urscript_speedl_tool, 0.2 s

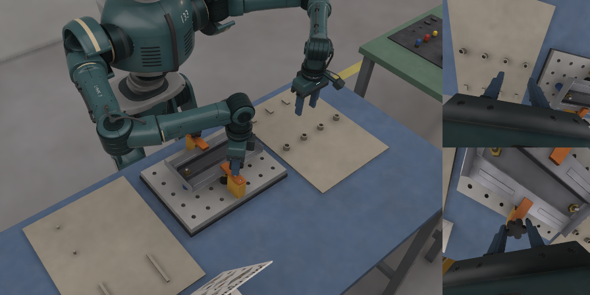R 68 977 875, 1 100 1, 12 -1 99, 39. L 283 947 1088, 0 100 0, -78 0 -62, 50. Base. Camera 1971, 2 72 69, 100 -3 0

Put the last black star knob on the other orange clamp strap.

speedl(in_tool([-0.001, 0.001, 0.046, 0.00, 0.00, 0.00]), a=5) # right
rq_move(188) # right
speedl(in_tool([0.000, 0.000, 0.000, 0.00, 0.00, 0.00]), a=5) # left
rq_move(138) # left
set_base([0.000, 0.000, 0.00])
